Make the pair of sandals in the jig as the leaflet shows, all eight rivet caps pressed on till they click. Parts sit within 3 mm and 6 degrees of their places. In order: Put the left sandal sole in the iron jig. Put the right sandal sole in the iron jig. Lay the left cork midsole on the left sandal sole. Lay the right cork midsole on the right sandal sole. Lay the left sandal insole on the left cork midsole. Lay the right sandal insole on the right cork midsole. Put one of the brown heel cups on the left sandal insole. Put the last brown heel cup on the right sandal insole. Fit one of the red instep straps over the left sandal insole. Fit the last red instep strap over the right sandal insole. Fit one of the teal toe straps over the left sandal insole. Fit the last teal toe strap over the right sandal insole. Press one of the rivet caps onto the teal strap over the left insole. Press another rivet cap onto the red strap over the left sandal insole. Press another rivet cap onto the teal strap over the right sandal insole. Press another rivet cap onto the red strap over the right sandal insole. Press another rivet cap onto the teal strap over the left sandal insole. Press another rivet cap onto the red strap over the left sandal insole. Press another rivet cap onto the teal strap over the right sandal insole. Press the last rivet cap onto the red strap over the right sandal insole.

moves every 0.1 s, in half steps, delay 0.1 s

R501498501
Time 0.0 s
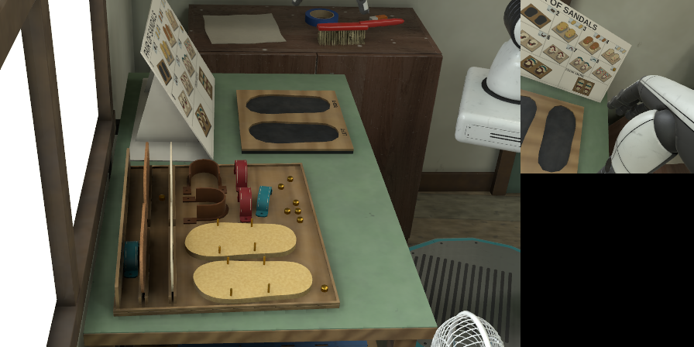C533 R552663692499600500404499529136t521485675i530648677m506649678r482650673l460647646e686579679

B504503500
B513511500
B526521500
B536528500
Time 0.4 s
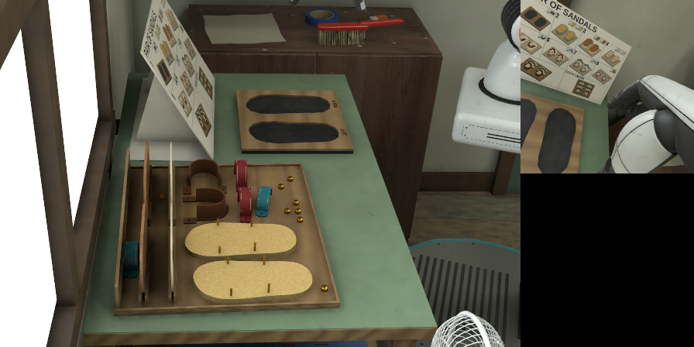C533 R546663689499600500404499529136t521484675i530648677m506649678r482650673l460647646e680579676

B542533501
R497502500 B542534501
B537530500
B529523500
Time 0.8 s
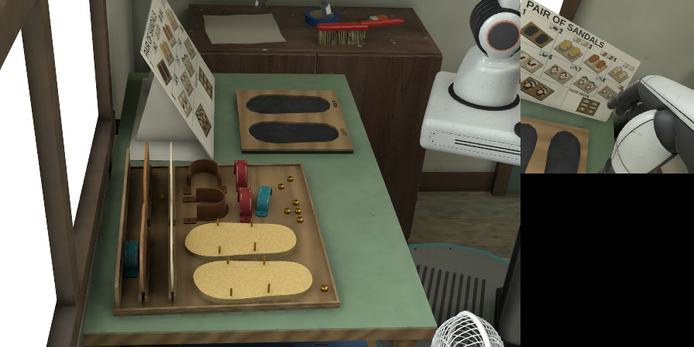C533 R526663682499600500404499529136t521484675i530648677m506649678r482650673l460647646e663579670

B517513500
hold
hold
hold
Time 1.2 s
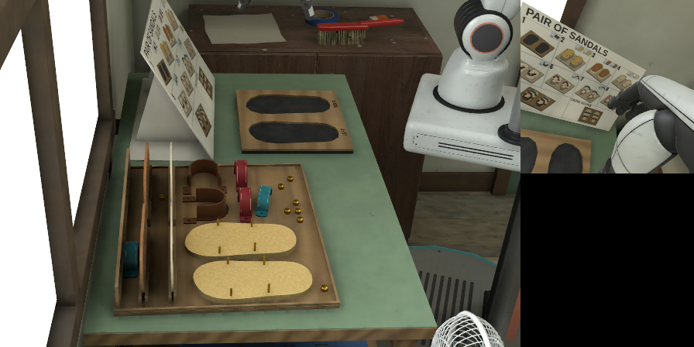C533 R520663679499600500404499529136t521484675i530648677m506649678r482650673l460647646e654579666

hold
hold
hold
hold
hold
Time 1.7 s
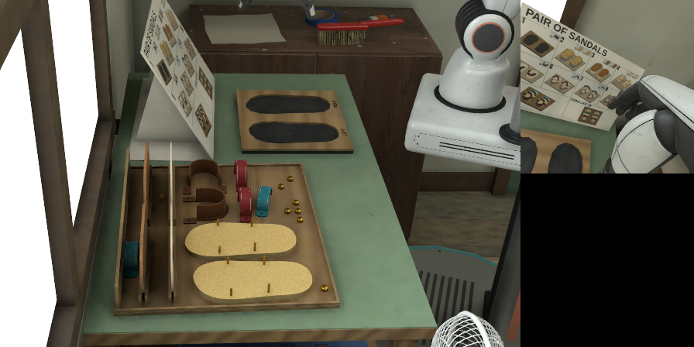C533 R519663679499600500404499529136t521484675i530648677m506649678r482650673l460647646e654579666

Ri501500500r500491501l500499501
Ri502500500m502500500r500454496l502475509
Ri503500500m503500500r502415462l507431500
Rr503427433l510414462
Rr503464432l506444435
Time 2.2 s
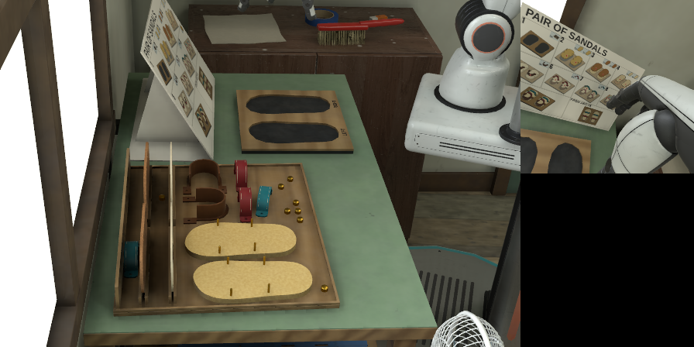C533 R519663679499600500404499529136t521485675i533648677m508649678r484575649l465591652e654579666

Rr501493463l502483445
Rr501499488l501500479
Rr500500497l501500497
R500494492t500505501i501492501m500495500r500500498l501500496
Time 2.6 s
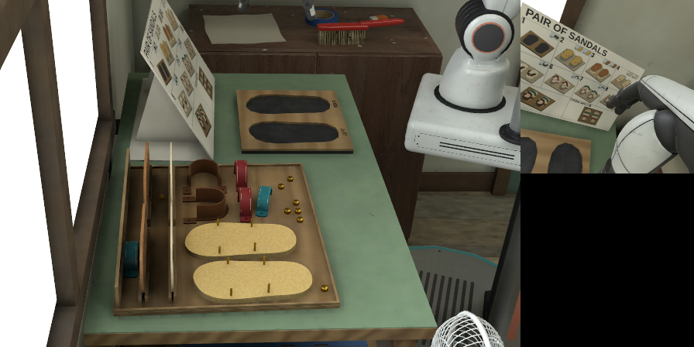C533 R519663679499600500404499529136t521484675i533648677m509649678r486557596l470555589e654579666

R499480475t500510501m500489500
R496476446500496500500t500508501i500494500r500500499
R494490414500492500500t500505500i500497500
R492508393501488499500t500504501
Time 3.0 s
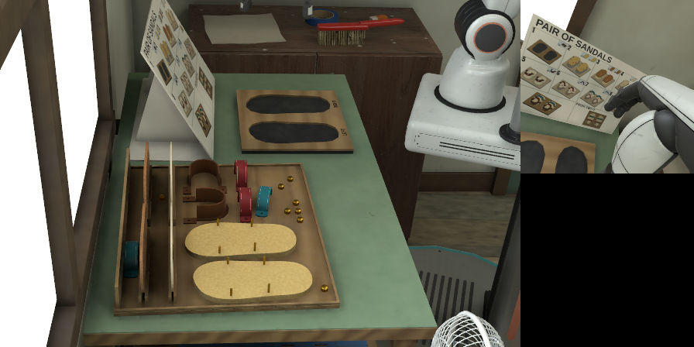C533 R519660671499600500404499528124t521494677i534639678m508639678r486557594l470555585e654579667

R491520381501484499500t500511502i500494501m500496500r500501497l500501497
R490526380500478500500t499500500i500499500m500499500r500501500l500501500
R491528379500472500500t500497499r500500501l500500501
R493530380500470500500
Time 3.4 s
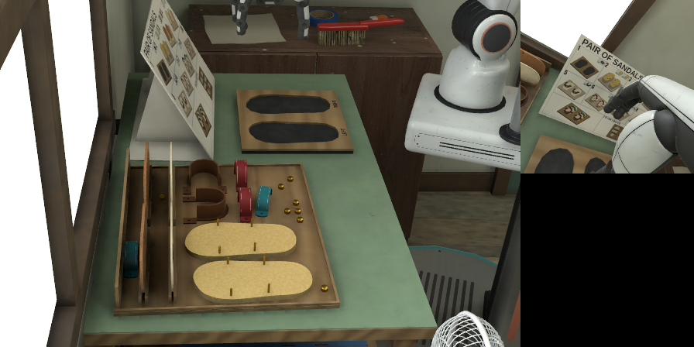C533 R516664645499600503401499514116t521499677i534636678m508637678r486557593l470556584e649579670

R491530381497472500500
R491530381497470500500
R493530380497470500500
R491530381499470501500
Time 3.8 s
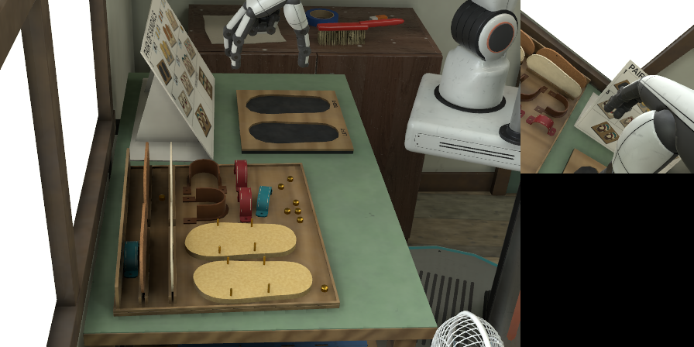C533 R514672615499600504401500490120t521495677i534637678m508637678r486557594l469555585e635578666

R492530384499470501500
R493530383497470500500
R491530381497472500500
R491530381499472501500
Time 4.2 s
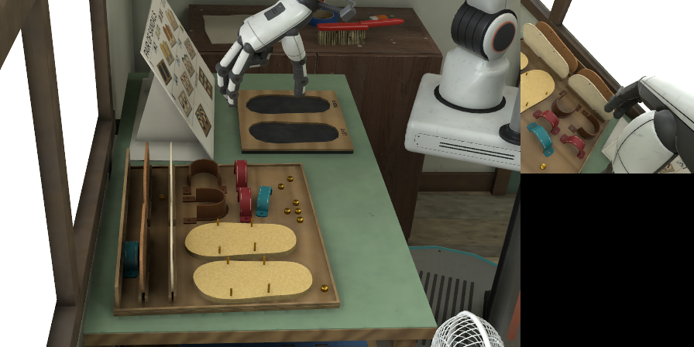C533 R513677593499600506404500471120t521495677i534637678m508637678r486557594l469555585e626579659

R491530381497470503500
R492528384497470503500
R492528384497470503500
R490530383497470500500
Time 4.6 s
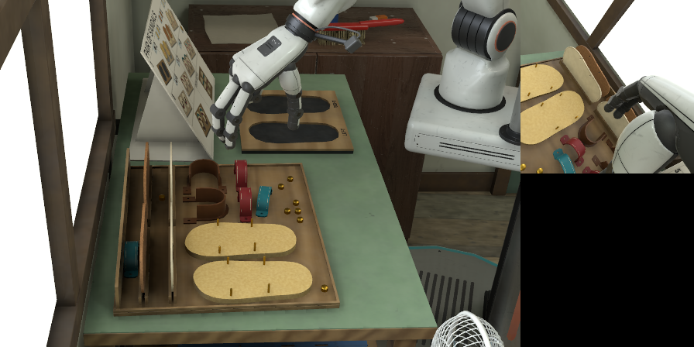C533 R510685564496600507414500449120t521495677i534637678m508637678r486557594l469555585e612585644

R490530380496470502500
R489532381497472503500
R490534383497472503500
R492540387497474503500
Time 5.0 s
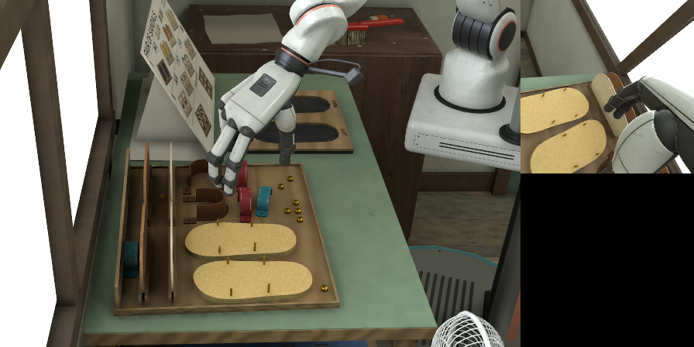C533 R508691541495600507425501433120t521495677i534637678m508637678r486557594l470555585e604593633

R490550391497480503500
R492564401494484503500
R492576424494490503500
R495576451496494502500
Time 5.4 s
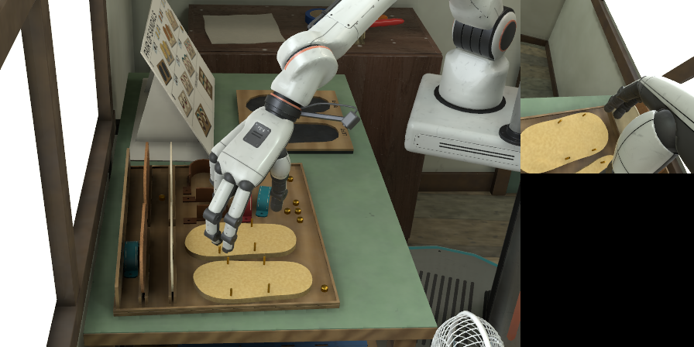C533 R507705516494600507436501423120t521495677i534637678m508637678r486557594l469555585e593611615

R495562479
R498540496
R499518501
hold
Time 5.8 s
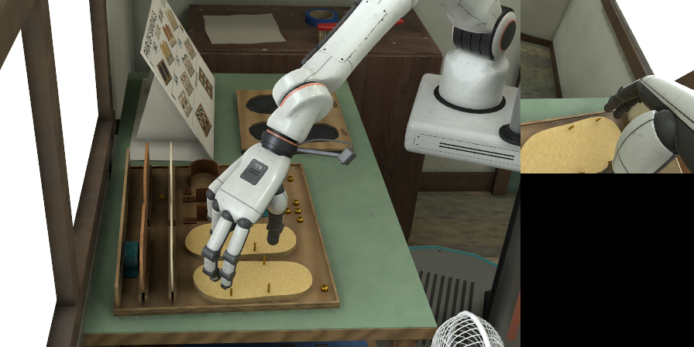C533 R506715513494600506437501422120t521495677i534637678m508637678r486557594l469555585e591616612

hold
R500498503499500501500
hold
hold
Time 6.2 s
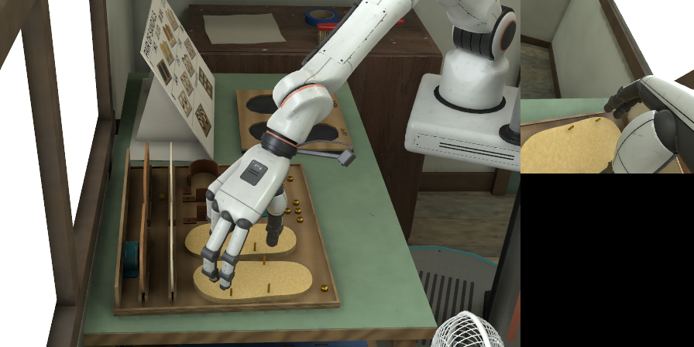C533 R506715513493600505437499422120t521495677i534637678m508637678r486557594l469555585e591616612

hold
hold
R503496503
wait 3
R499516501t500503500i500498500m500498500
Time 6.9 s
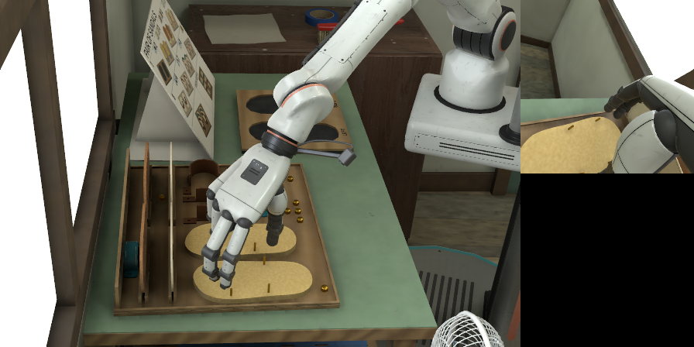C533 R506715513493600505437499422120t521495677i534637678m508637678r486557594l469555585e591615613

R497534500499500501500r500500499l501500499
R497538500t500506501i500497500m500497500r500500496l501501496
R499524501t499500500i500499500m500499500r500500501l501500500
R501510501t500499500r500500502l500500501
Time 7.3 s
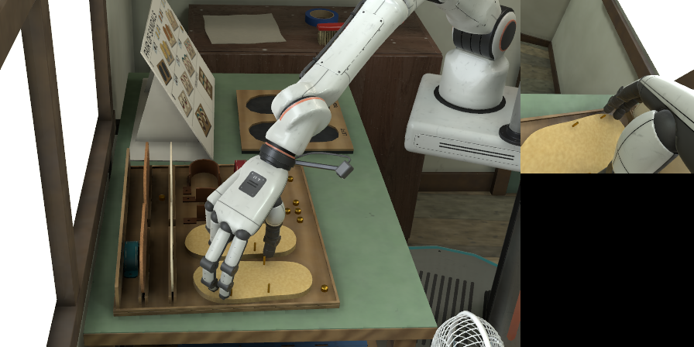C533 R505721513492600505437499422113t521500677i534634678m508635678r486557591l470556582e590618611

Rr500500502
hold
Rt500502500i500497500m501497500
Rt500507500i500492500m501492500
Rt500511500i500488500m500488500
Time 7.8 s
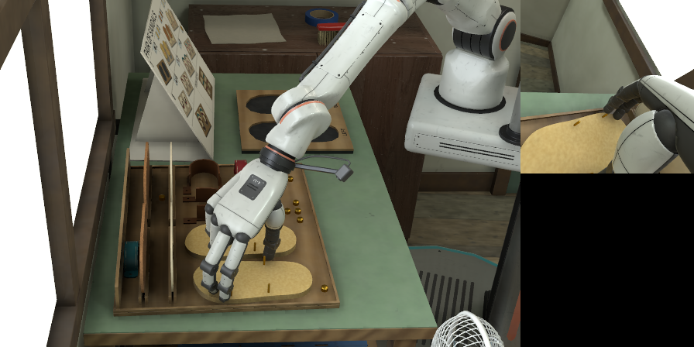C533 R505722513492600504437498422111t521500677i534632678m509633678r486557594l470556584e590619611

Rt500506500i500488500m500488500
Rt500501500i500499500m500501500
Rt500505501i500499501m500503500r500501497l500500498
Rr500500496l501500496
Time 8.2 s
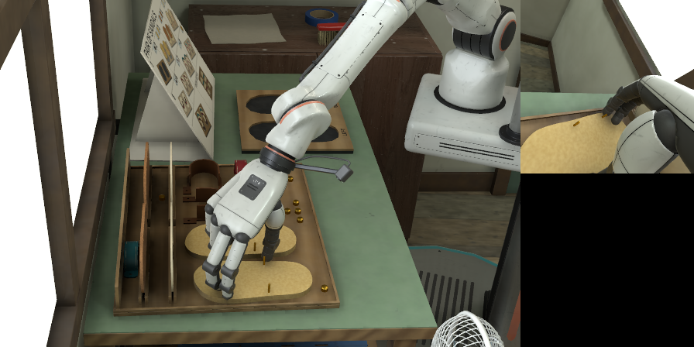C533 R505722513492600504437498422102t521502677i534628678m509624678r486557594l470556584e590619611

Rt501508500i499496500m500498500r500500496l501501496
Rt501506500r500500496l501501496
Rr500500496l501501497
Ri500495500r500501496l500501497
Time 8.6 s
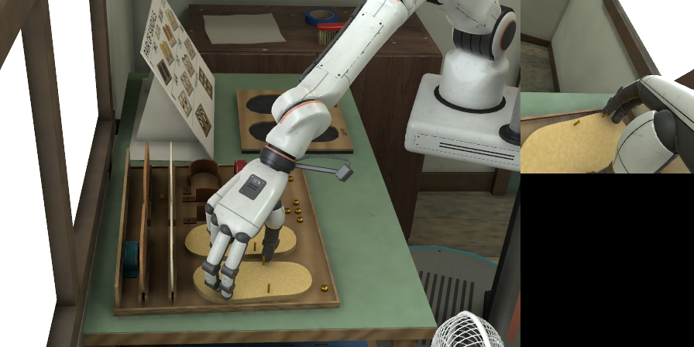C533 R505722513492600504437498422100t521504677i534628678m509624678r486557589l470556580e590618611

Rr500501497l500501497
Rr499501497
hold
Rt500506500i499495500m500499499r499502498
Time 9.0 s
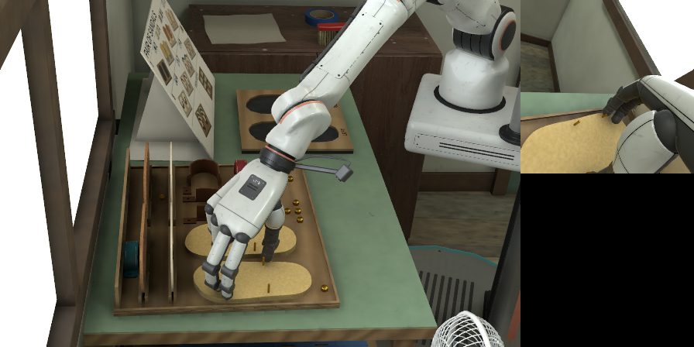C533 R505722513492600504437498422100t521505677i534627678m509624678r486558584l469558576e590619611

R501494501
R501478501
R502460504
R503440511
R505430527
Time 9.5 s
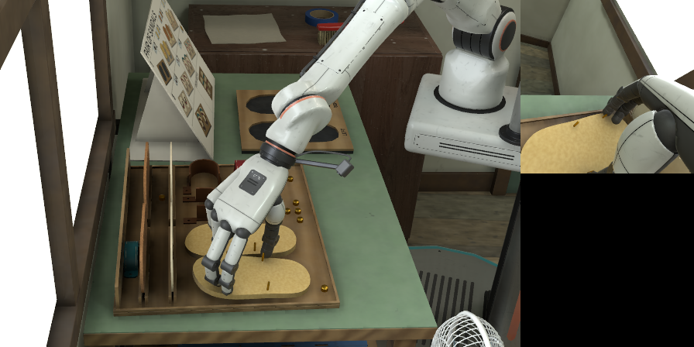C533 R505718513492600504437498422098t521506676i533627678m509623677r486559583l469558575e591617612

R511430563
R518444600t501506501i500494501m500498501
R523464624500500497500
R523480630500500494500
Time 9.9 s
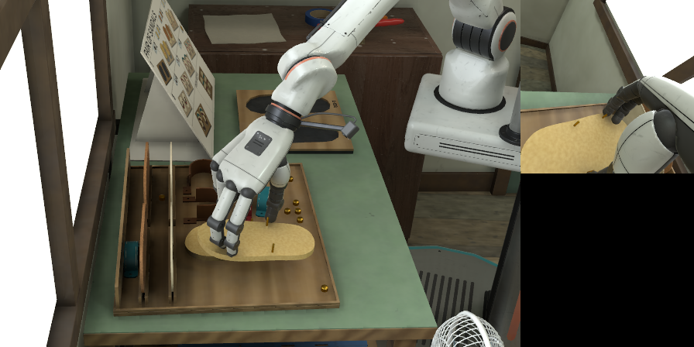C533 R507705525491600504437497422097t521506677i533627678m509622677r486560583l469558575e596604622

R523492632500502492500
R523494630
R523498632501500493500
R523498632500500492500
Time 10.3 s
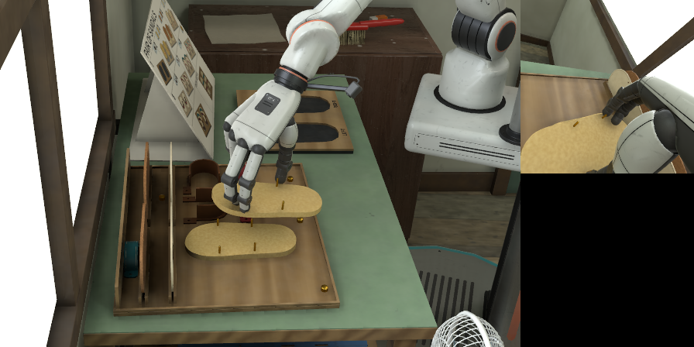C533 R512702553493600502436497423096t522506677i534626678m509621678r486560583l469558575e604591638

R522498634498502493500
R523496632498502493500
R524498631
R523500632501500493500
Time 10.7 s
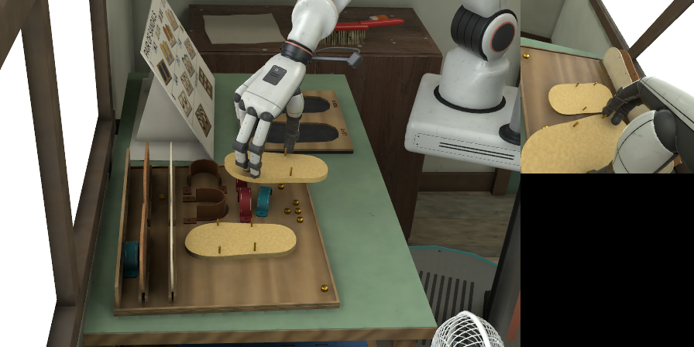C533 R517702581496600500436497423095t522507677i534626678m509621678r486560583l469558575e612583652

R523500635500500492500
R523498632500502492500
R523500632501502493500
R523502632501502493500
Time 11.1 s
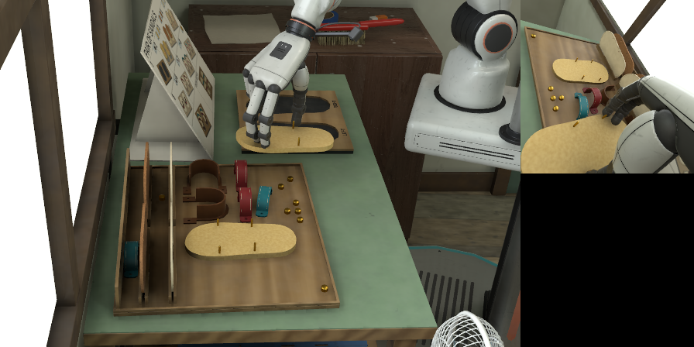C533 R521702609500600498435498424095t522507677i534626678m509621678r486560583l469558575e621580662

R523508630500500494500
R522514628500500494500
R521530614
R516546593
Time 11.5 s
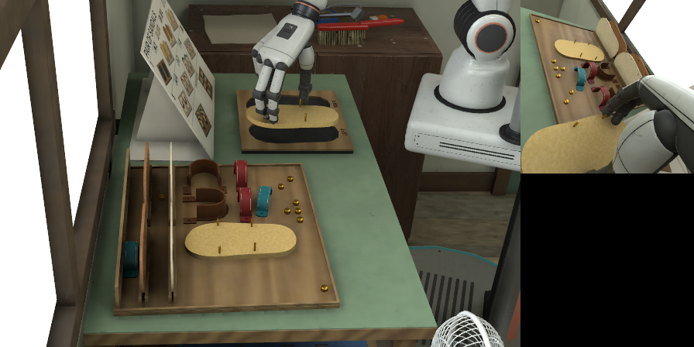C533 R526703636502600496435498424094t522507677i534625679m509621678r486560583l469558575e626579667

R511552555
R505544521
R504526504
hold
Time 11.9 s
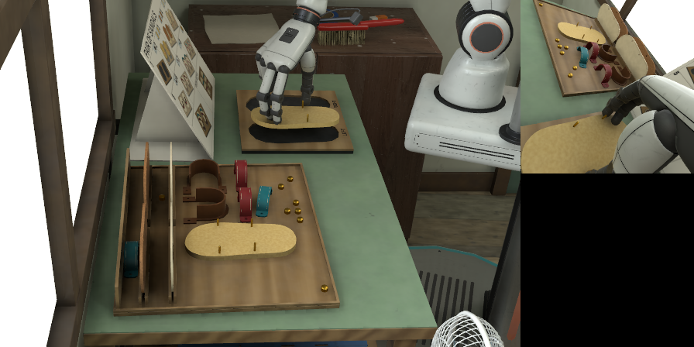C533 R528713649503600496434499424094t522507677i534625679m509621678r486560583l469558575e619580670

R501498501
hold
hold
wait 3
R503498500
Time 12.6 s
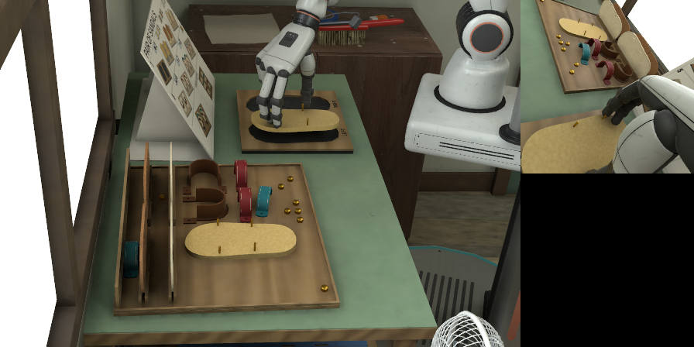C533 R529714649504600498435500424094t522507677i534625679m509621678r486560583l469558575e619580670

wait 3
R501508501
R500520503
R502526504
R502524504
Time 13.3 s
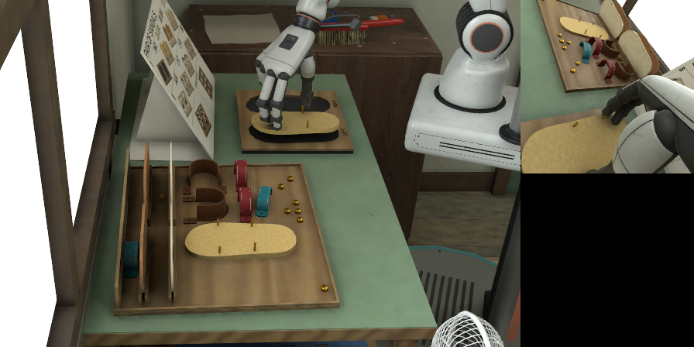C533 R529717649504600498435500424094t522508677i534625679m509621678r486560583l469558575e617581670

R501518501
R501512501
R501506501t499505500
R501502501
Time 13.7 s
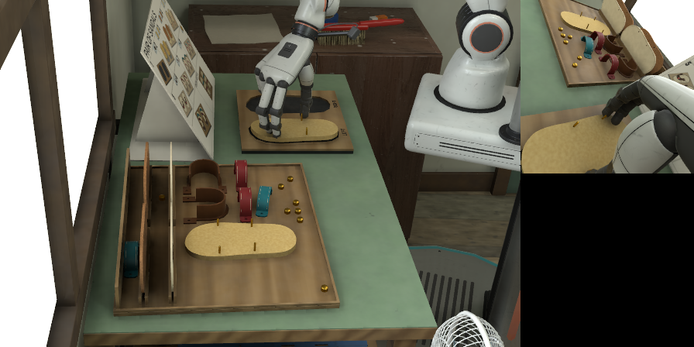C533 R528722650504600497435501424094t522508677i534625679m509621678r486560583l469558575e613582671

R501502501
R501504501
hold
hold
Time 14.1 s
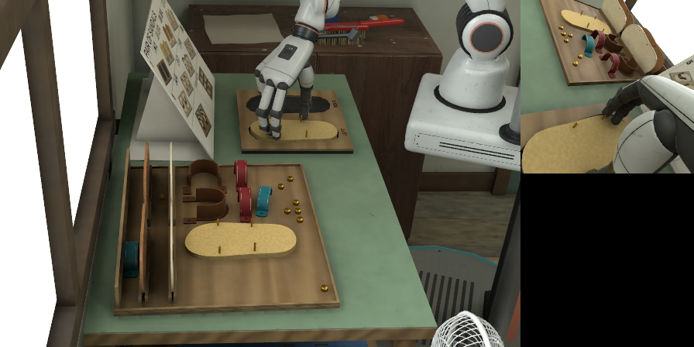C533 R528722650503600497435500424093t521508677i534625679m509621678r486560583l469558575e612582671

R501500501t501504500
hold
Rt501504500i500496500
Rt500502500i500499500
Rt499500500i500501500m500501500l500500501
Rt500499500i500501500m500502500l500500501
R503500500t500498500i500501500m500503500l501500500
Rt500498500i500502500m500504500l501500500
